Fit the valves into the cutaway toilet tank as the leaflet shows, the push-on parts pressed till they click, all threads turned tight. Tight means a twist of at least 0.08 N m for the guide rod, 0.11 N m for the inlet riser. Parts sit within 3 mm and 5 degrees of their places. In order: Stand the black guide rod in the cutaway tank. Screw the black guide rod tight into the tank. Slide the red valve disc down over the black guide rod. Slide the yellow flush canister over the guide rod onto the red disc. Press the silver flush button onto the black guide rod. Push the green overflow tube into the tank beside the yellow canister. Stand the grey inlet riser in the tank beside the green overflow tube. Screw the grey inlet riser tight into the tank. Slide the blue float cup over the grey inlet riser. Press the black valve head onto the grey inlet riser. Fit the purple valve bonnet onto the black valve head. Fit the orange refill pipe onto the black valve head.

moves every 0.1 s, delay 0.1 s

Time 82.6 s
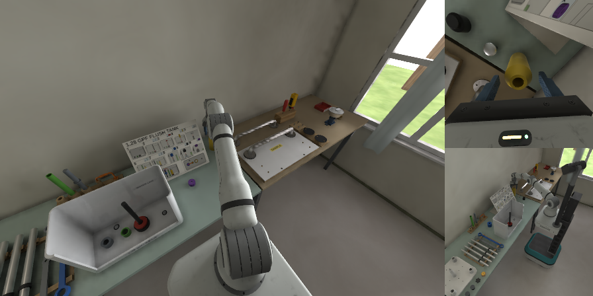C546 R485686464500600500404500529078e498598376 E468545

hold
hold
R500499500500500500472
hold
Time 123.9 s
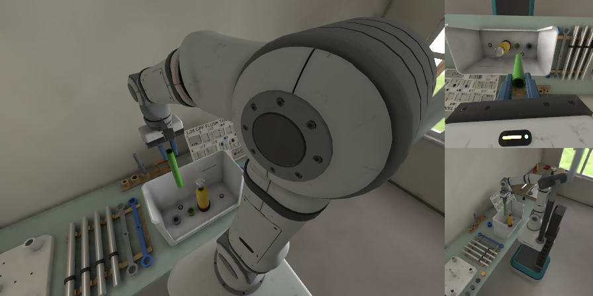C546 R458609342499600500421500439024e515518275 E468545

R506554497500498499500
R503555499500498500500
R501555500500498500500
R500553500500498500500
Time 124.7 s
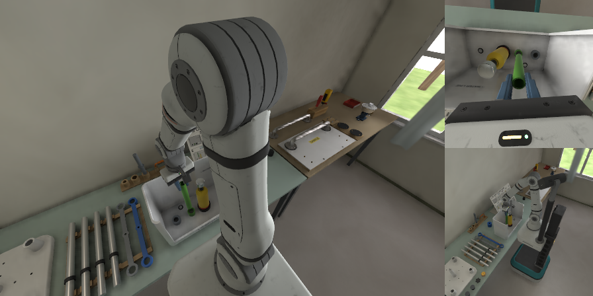C546 R460650341500600500424500435024e499520295 E468545

hold
hold
hold
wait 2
R500500501
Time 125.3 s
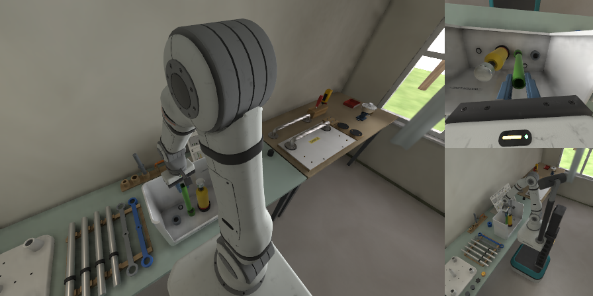C546 R459651341500600500424499435024e498520296 E468545

hold
hold
R500499500
hold
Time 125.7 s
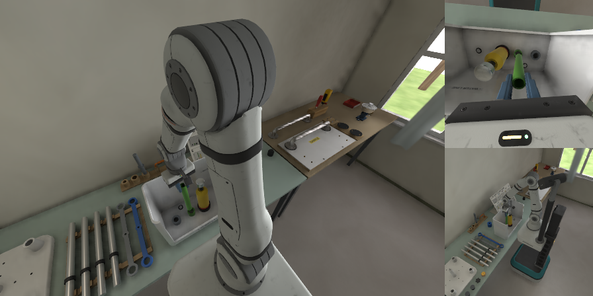C546 R459651341500600500424499435024e498520296 E468545

hold
R501507500
R502513500
R502517500
R502516500
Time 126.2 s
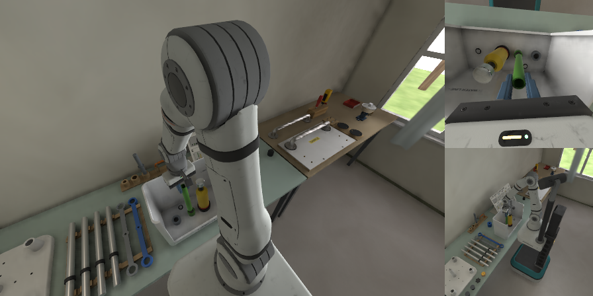C546 R460655341500600500424499435024e496521299 E468545

R501513500
R500510500
R500510500
R500510500
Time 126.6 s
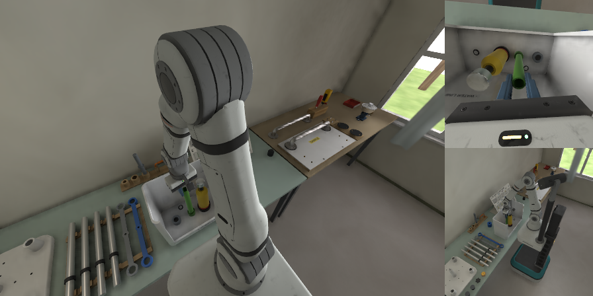C546 R460660341500600500424499435024e493523302 E468545

R501509500
R501509500
R500509500
R500509500
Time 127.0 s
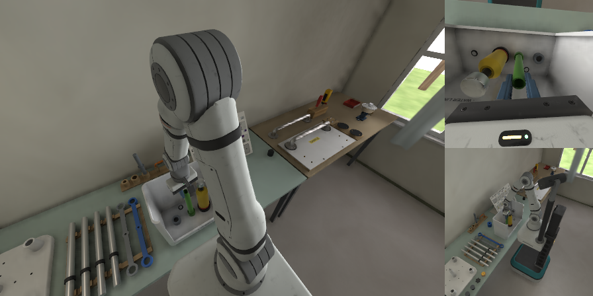C546 R460664342499600500424499435024e491524306 E468545

R500508500
R500508500
R501511500
R501513500
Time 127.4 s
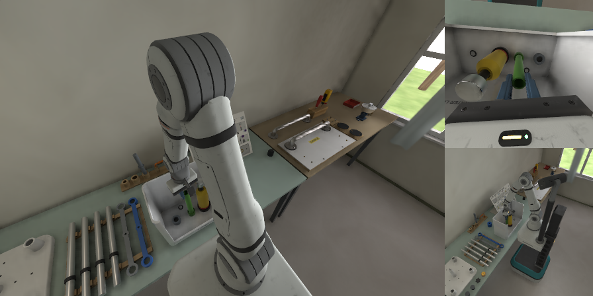C546 R460666342500600500424500435024e488525308 E468545

R501513499
R501512499500500499500
hold
hold
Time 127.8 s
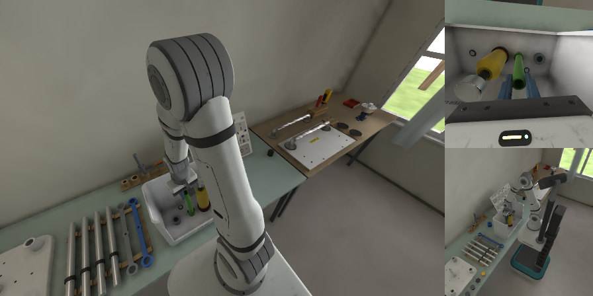C545 R460667342499600501424500435024e488525308 E468545

R501507500
R501502500
R501500499
R501498499
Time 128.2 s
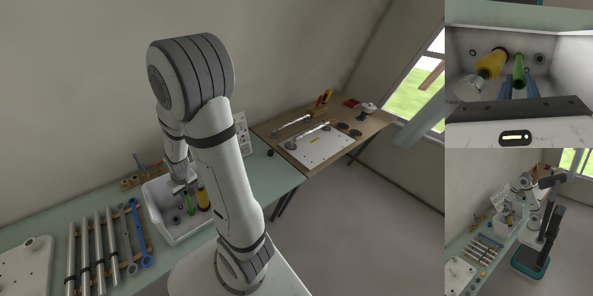C546 R460666342499600500424500435024e489525307 E468545

R501497499
hold
hold
R501498500499500500514
R501497500
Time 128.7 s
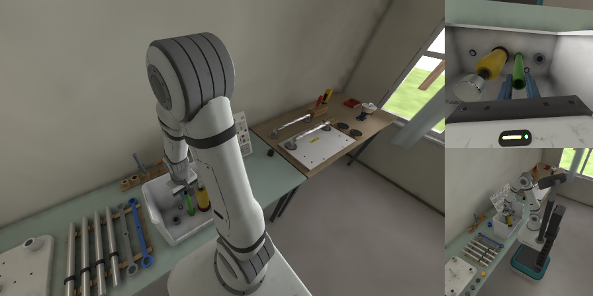C546 R460667342499600500424500435024e489525307 E468545

R501489499
R500479500500500500512
R499465500500501500500
R498456501
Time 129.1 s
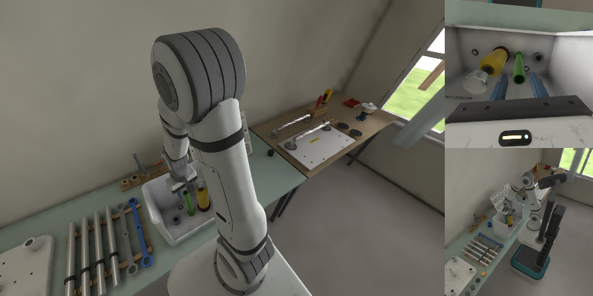C546 R460660342500600500424500435044e492523304 E468545

R491452506500501500500
R482455513
R471466522
R463478528
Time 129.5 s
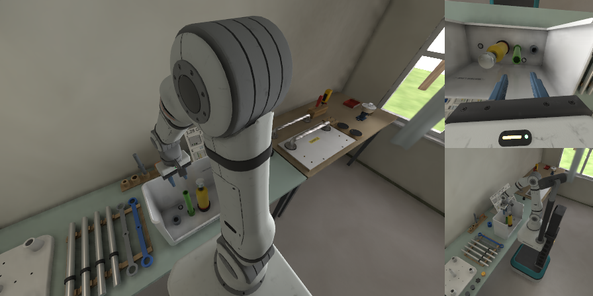C546 R453639347499600501423500436044e500520293 E468545

R458492532
R456501532
R457506532
R457508532
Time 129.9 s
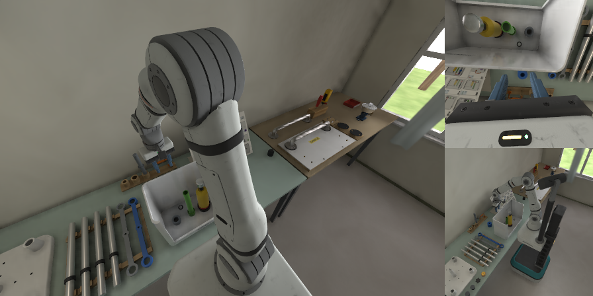C546 R437638359500600500423500436044e491523302 E468545

R456509532
R456508533
R457508533
R457508532
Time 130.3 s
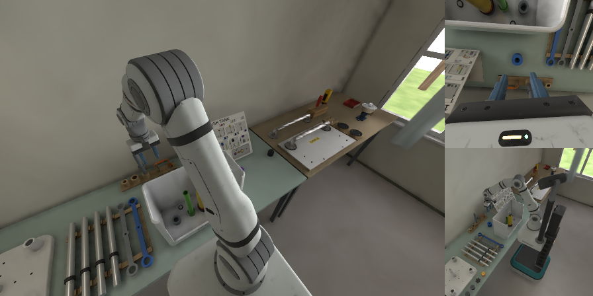C546 R419641373500600500423500436044e477532315 E468545

R456508532
R456508532
R457508532500501500500
R457509532
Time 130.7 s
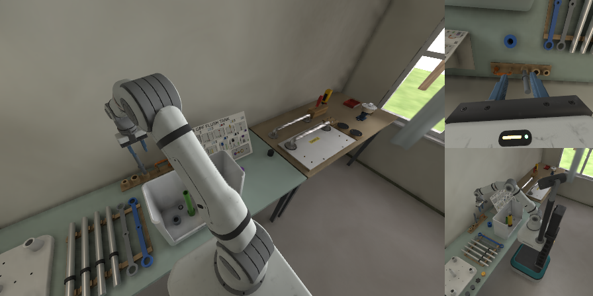C546 R401645387500600500423500436044e464545326 E468545

R460513530501501501500
R464518526501501501500
R477520517
R489520508
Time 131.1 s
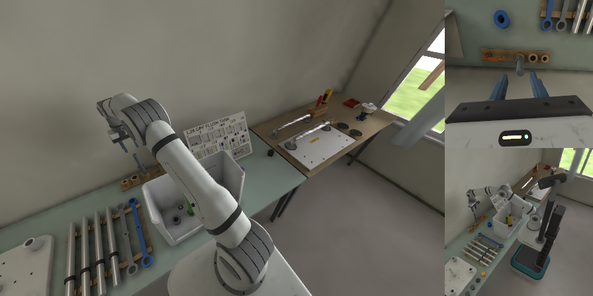C546 R385651399500600500422500437044e451564336 E468545

R498511502501501501500
R500503500
hold
hold
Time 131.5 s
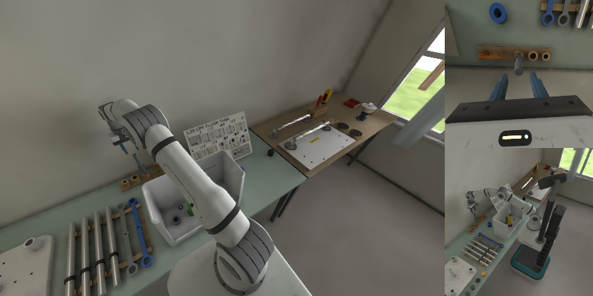C546 R384656400500600500421500438044e449569338 E468545

R500507500
R500515500
R500520500
R501521500499500499500
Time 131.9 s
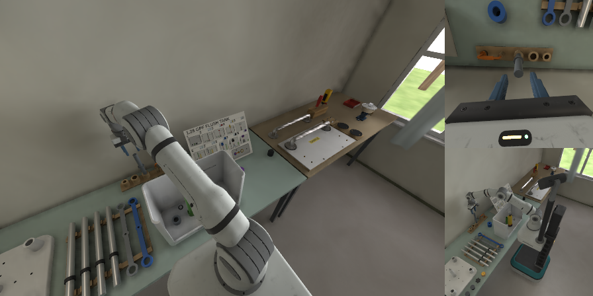C546 R384660400500600500421500438044e449570339 E468545

R501520499
R500518500
R500510500
hold
